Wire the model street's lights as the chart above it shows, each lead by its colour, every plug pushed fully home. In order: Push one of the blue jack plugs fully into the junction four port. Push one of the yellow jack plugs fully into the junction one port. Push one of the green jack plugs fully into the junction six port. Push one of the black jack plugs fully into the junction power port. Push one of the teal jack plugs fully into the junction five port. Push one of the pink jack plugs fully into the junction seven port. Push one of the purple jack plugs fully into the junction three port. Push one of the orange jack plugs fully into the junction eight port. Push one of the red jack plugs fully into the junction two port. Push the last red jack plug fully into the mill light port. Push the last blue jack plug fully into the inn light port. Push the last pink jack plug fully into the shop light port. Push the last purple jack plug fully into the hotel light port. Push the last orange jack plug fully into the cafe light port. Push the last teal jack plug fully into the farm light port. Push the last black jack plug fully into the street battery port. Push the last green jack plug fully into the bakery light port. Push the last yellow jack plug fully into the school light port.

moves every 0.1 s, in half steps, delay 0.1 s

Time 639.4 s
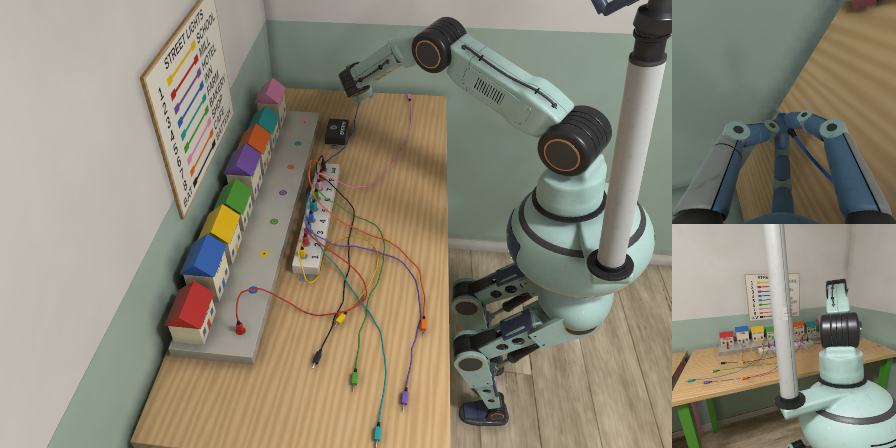C544 R514742663511557581493582443001t500496642i511503645m489503645e557654562

R477446460494502504500
R464442435490502504500
R454440418487504505500i468487474m532488474
R447444407484506507500
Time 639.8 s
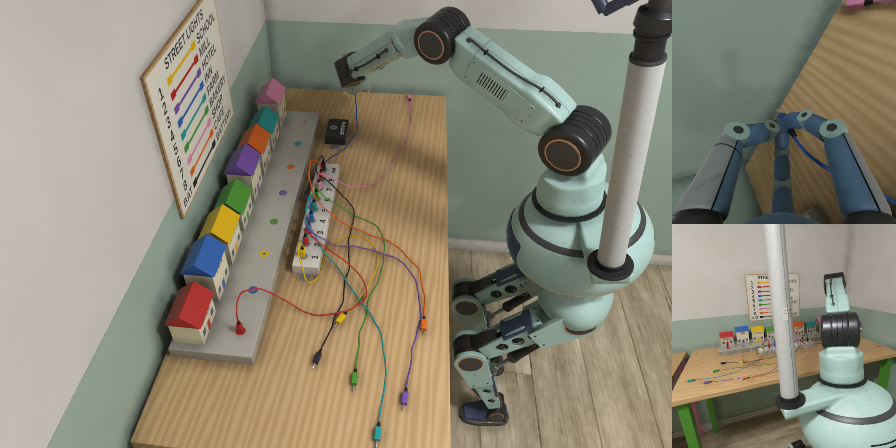C544 R510731655510561579490579440001t500496642i511503645m490503645e557644556

R443446401482506508500
R443448401482506508500
R445448402482506508500
R446448400479506509500t500515490i467488474m533487474
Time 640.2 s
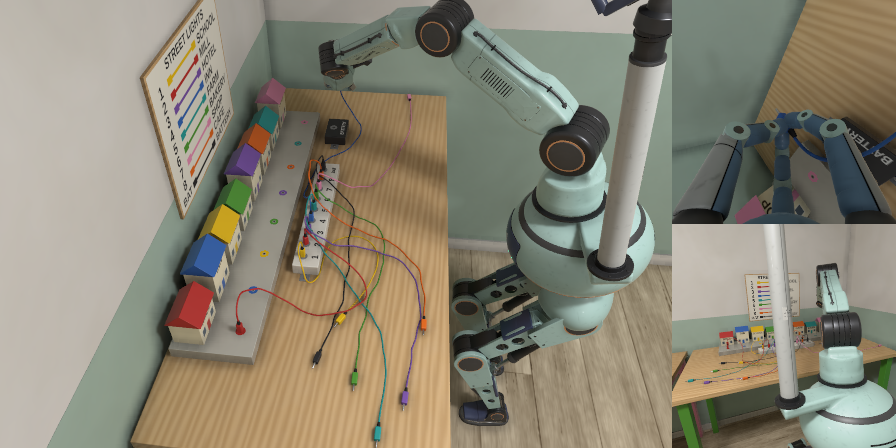C544 R498719634509570571483571432001t500497642i511503645m490503645e555635546

R449452397479506509500
R455460393479508509500
R460468386477508510500
R471478382477506510500
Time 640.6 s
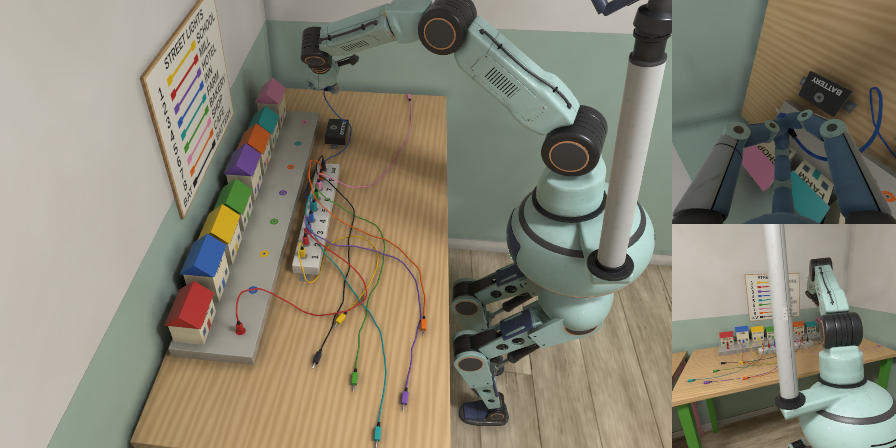C544 R487709611507580559475559423001t500497642i511503645m490503645e555629536

R480486381477506510500t500514491i467488474m533488474
R483492378476508512500
R484494377476508512500
R485494379476508512500
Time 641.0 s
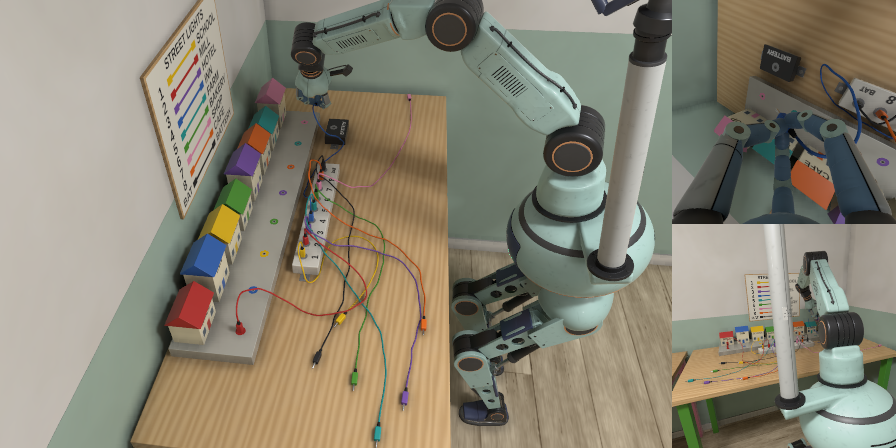C544 R481706584503589545466543416001t500497642i511503645m490503645e557622527

R486494377474508511500
R486494377474508511500t500513491i467489474
R485496379474508511500
R485496379474508511500
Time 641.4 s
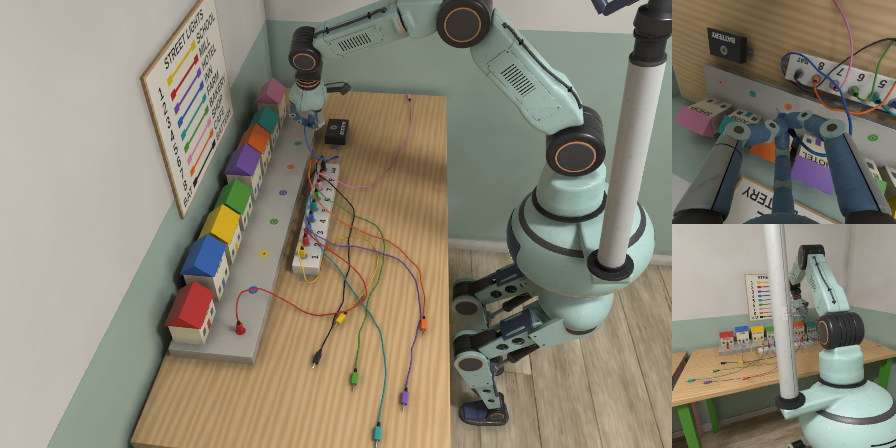C544 R478704557497596529458525413001t500497642i511503645m490503645e560616519

R486494377474508511500
R486494377474508511500t500512492m533489474
R485496379476508512500
R485496379476506512500
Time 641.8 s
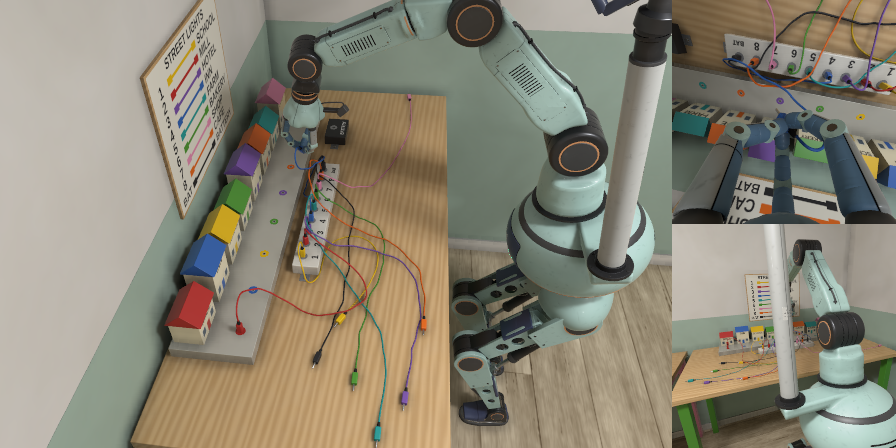C544 R475703529490599511452505413001t500497642i511503645m490503645e563613513

R490498377474506511500
R496500377476508512500
R506504379476508512500
R521512381477506510500
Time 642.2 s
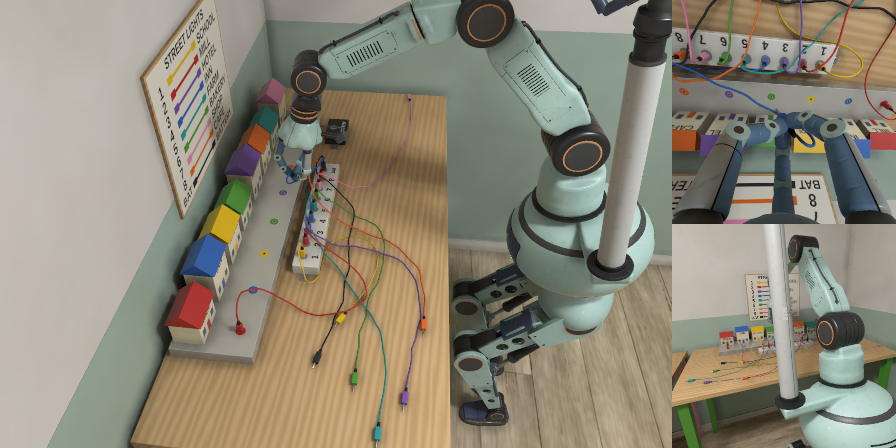C544 R472703502482598495447486416001t500497642i511503645m490503645e565610506

R534518384477506510500t500511493i466489473m533488473
R543524390478506511500
R545528391478506511500t500517488i470486476m530486476
R531528394479506509500
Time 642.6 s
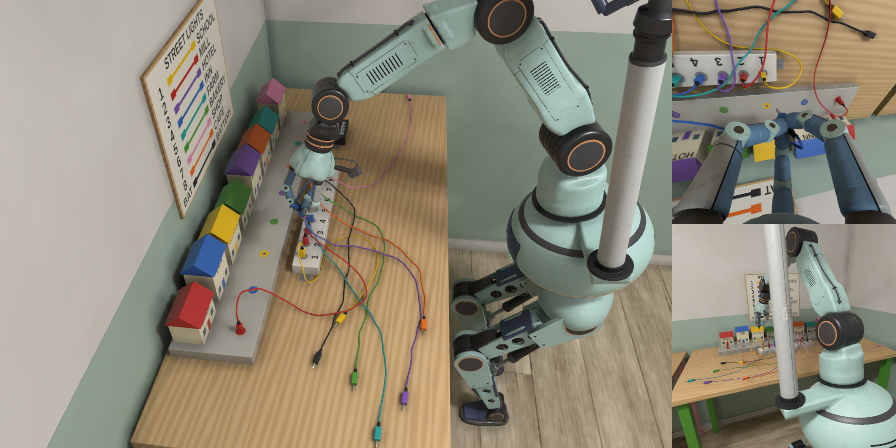C544 R479707476473594481445469423001t500496642i511503645m490503645e571606501

R478522417482506508500
R424518449482504508500
R391524481482504508500
R386534503484504508500
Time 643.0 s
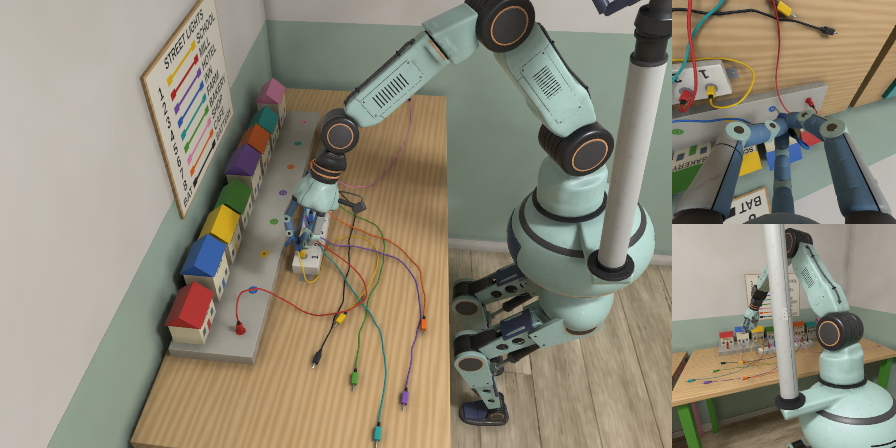C544 R475711457466589469444455430001t500497642i511503645m490503645e567609496

R407558510485504509500
R433580509488504508500
R458576507491502505500
R479560504
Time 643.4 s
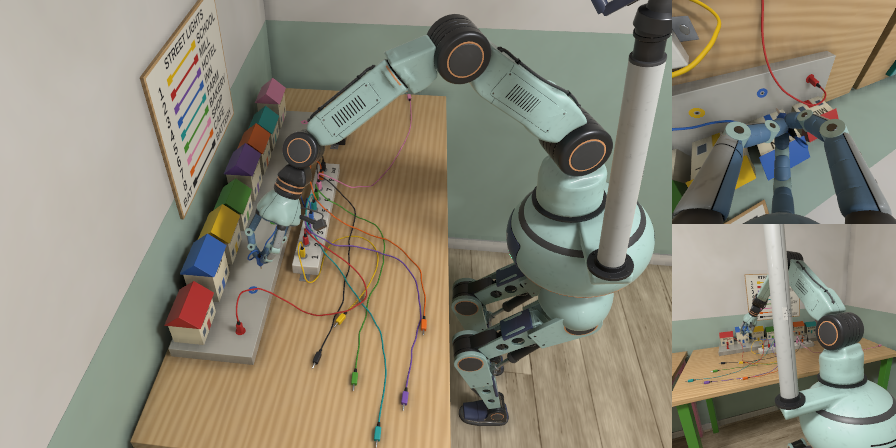C544 R455723458461584461444445437001t500497642i511503645m490503645e552625496

R486538503
R486522498
R488512497
R494506500
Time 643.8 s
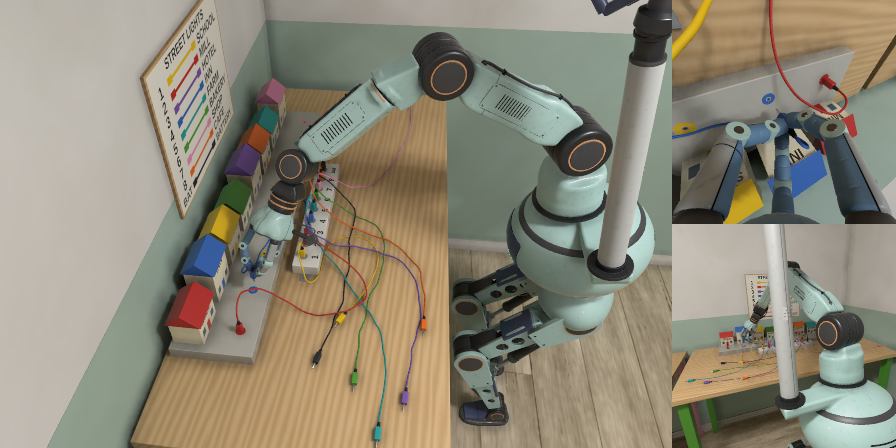C544 R451733458460583460445444438001t500497642i511503645m490503645e547632496

R497502501
hold
R500500500
hold
R500502500
R502508501500498496500
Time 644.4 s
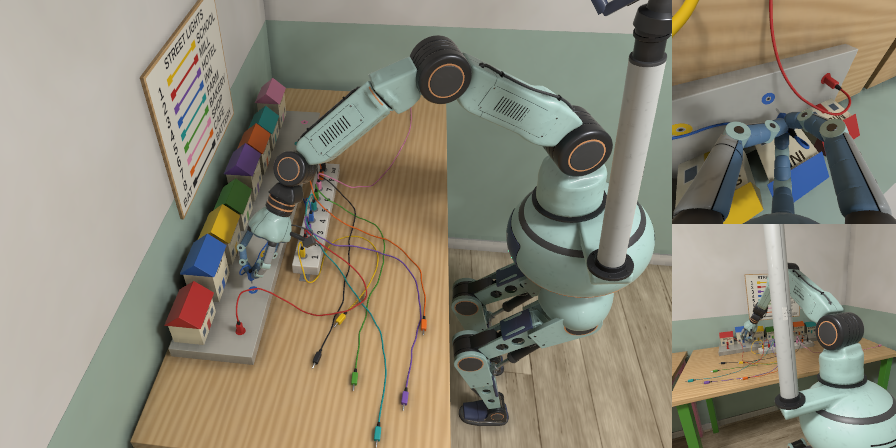C544 R450733458460583460445444438001t500497642i511503645m490503645e546633496

R505516504500496489500
R502518505
R501520503502500496500
R498514499501500498500
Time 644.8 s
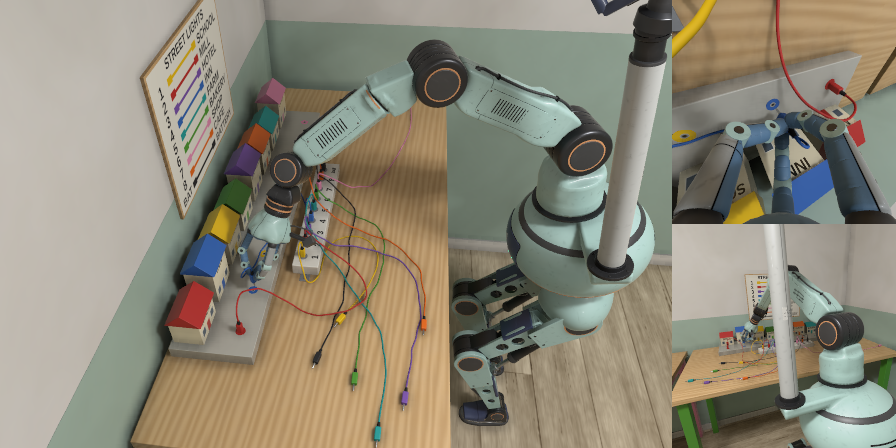C544 R451736458465584459443446437001t500497642i511503645m490503645e544636496

R496508498
R496508500
R496506500
R496504498
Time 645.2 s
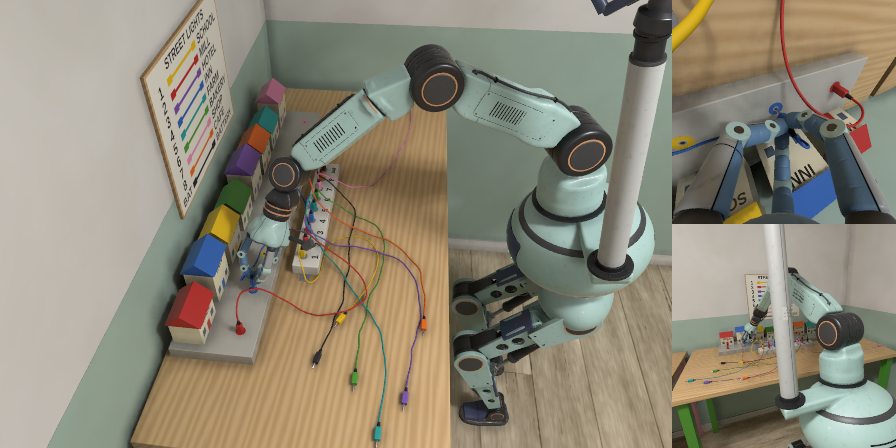C544 R450739458466585460443447437001t500497642i511503645m490503645e543638496

R498504499
R500508500
R502510501
R502512501
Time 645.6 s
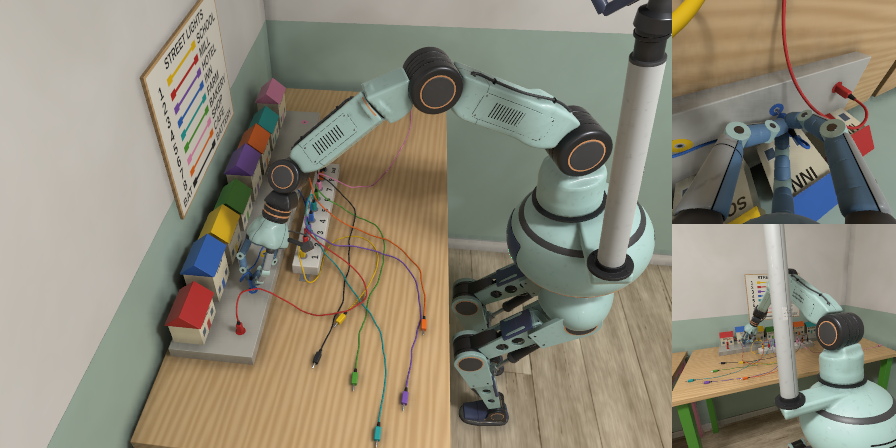C544 R449740458466585460443447437001t500497642i511503645m490503645e543639496

R502512501
hold
R501510498
hold
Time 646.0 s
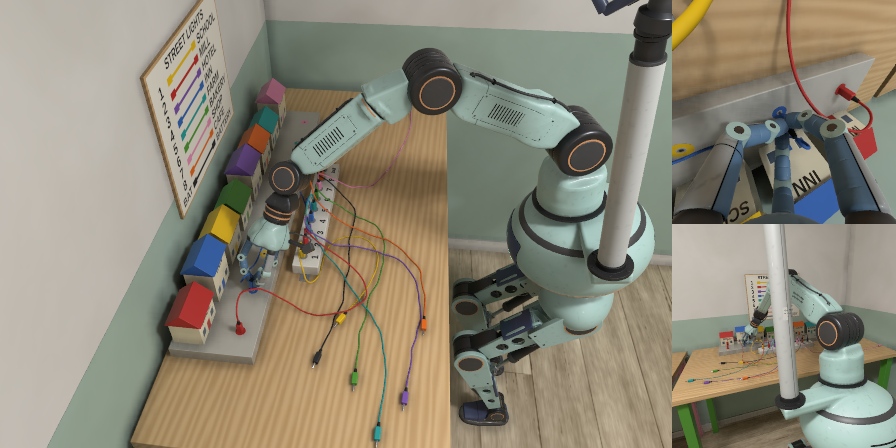C544 R450741458465585460443447437001t500497642i511503645m490503645e542639496

hold
R501502498503500497500t500512492i476489483m523488483
R501500498507500494500t500504498i491496496m509496496
R500500496511500489500t500499500i501500500m499501500
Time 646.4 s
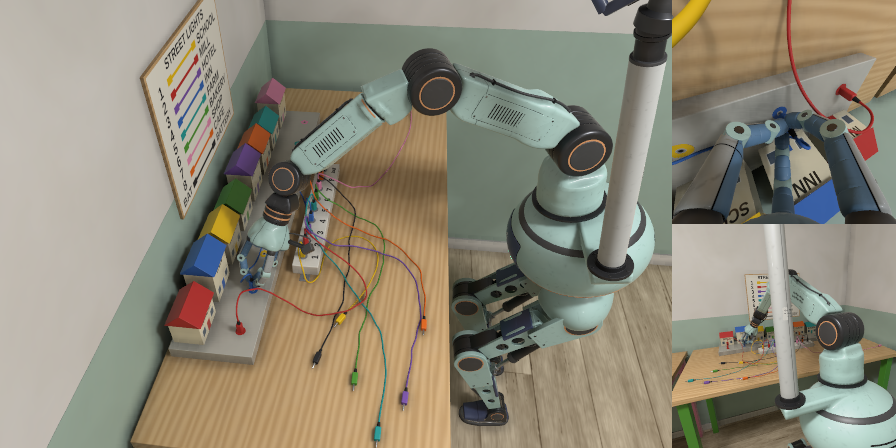C544 R450742458466585460443448437001t500497642i511503645m489503645e542640496

R500500496517500485500t500497500i502501500m498502500
R498500495521500481500t500495499i504502499m496502499
R496498494523500481500t500489502i504505500m496504500
R494498493522502483500t500489503i504505501m496505501
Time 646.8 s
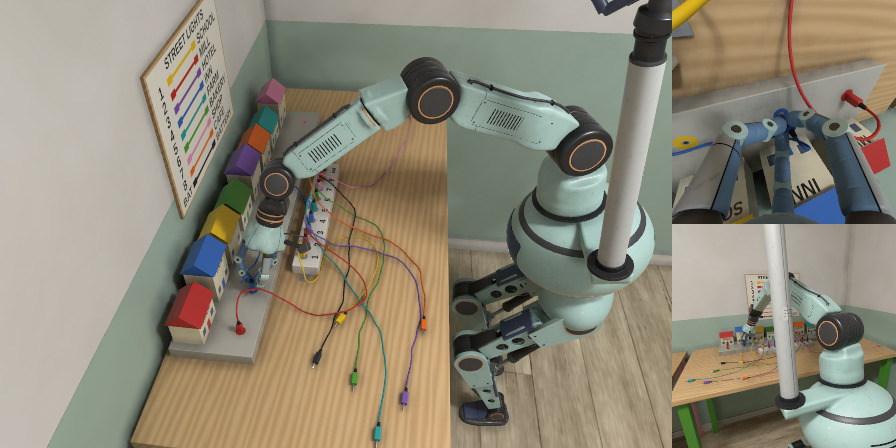C544 R450741458476592471438462431008t500494642i514504645m486505645e541644492

R494498493519502486500t500492503i501503501m498503501
R496500494512500492500t500496502
R497500497506500496500i500501501m500501501
Rt500498501
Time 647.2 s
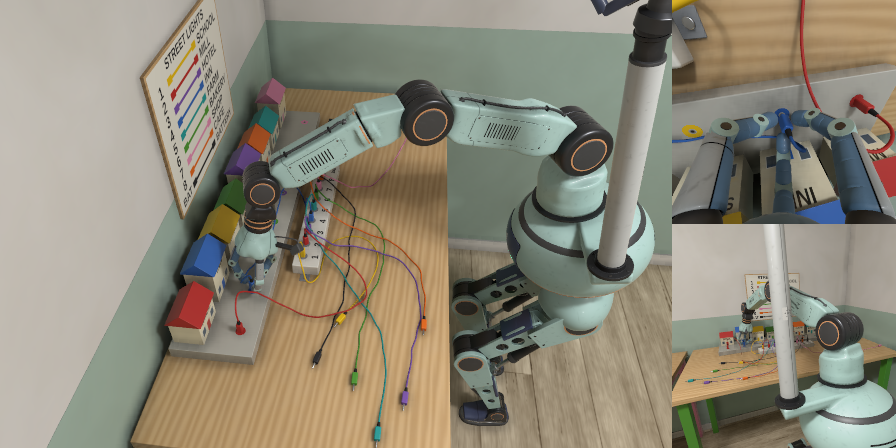C544 R449741457485598484435478428021t500483645i516509646m483509646e538652487

hold
hold
R498484499t500504500i496498500m505497500
R497468501498498499500
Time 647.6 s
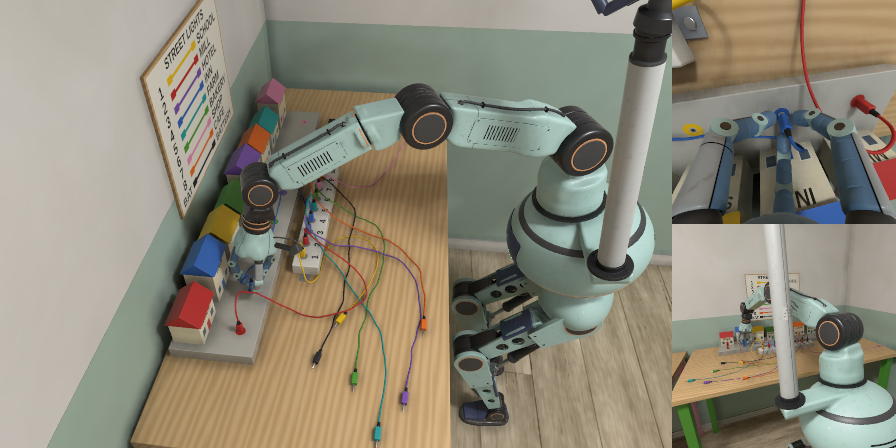C544 R449741457486598485434479428023t500481646i517509647m483510647e538653487

R499476502t500505500i495498500m505497500
Rt500504500i495497500m505497500
Rt500504500i495497500
Rt500503499i495497498m505497498
